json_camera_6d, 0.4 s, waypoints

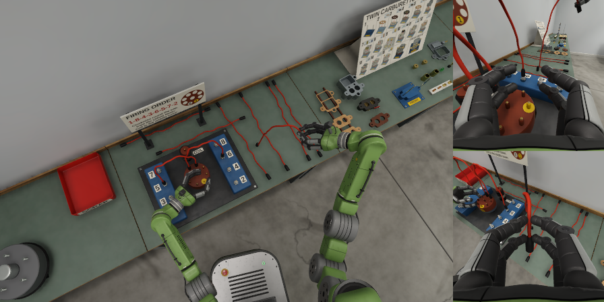R 301 -64 1083, -72 -16 67, 49 -81 33, 2, tips 18 -7 147, 18 11 147, -18 12 146, -18 -10 146. L -102 114 1201, 65 -68 35, 76 63 -19, 40, tips 18 28 146, 18 -28 146, -18 -28 147, -18 28 147. Base. Camera 1354, 3 -32 -95
{"right": {"position": [0.301, -0.064, 1.083], "rotation": [-0.488, -0.570, -0.661, 0.492, -0.805, 0.331], "gripper": 0.002, "thumb": [0.018, -0.007, 0.147], "index": [0.018, 0.011, 0.147], "middle": [-0.018, 0.012, 0.146], "ring": [-0.018, -0.010, 0.146]}, "left": {"position": [-0.102, 0.114, 1.201], "rotation": [0.089, -0.384, -0.919, 0.755, 0.628, -0.189], "gripper": 0.040, "thumb": [0.018, 0.028, 0.146], "index": [0.018, -0.028, 0.146], "middle": [-0.018, -0.028, 0.147], "ring": [-0.018, 0.028, 0.147]}, "base": [0.000, 0.000, 0.000]}

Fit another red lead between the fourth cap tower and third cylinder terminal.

{"right": {"position": [0.301, -0.094, 0.992], "rotation": [-0.397, -0.459, -0.795, 0.373, -0.872, 0.317], "gripper": 0.000, "thumb": [0.018, 0.017, 0.134], "index": [0.018, -0.024, 0.126], "middle": [-0.018, -0.018, 0.128], "ring": [-0.018, 0.020, 0.128]}, "left": {"position": [-0.010, 0.084, 1.210], "rotation": [0.079, -0.395, -0.915, 0.783, 0.593, -0.189], "gripper": 0.040, "thumb": [0.018, 0.028, 0.146], "index": [0.018, -0.028, 0.146], "middle": [-0.018, -0.028, 0.147], "ring": [-0.018, 0.028, 0.147]}, "base": [0.000, -0.001, 0.000]}
